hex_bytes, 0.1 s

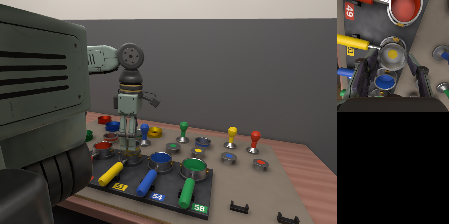R -102 240 511, 0 100 0, 6 0 100, 61. Base. Camera 336, 2 27 96, 100 -6 0

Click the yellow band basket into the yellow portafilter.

7FF8008358018038E5889800800800
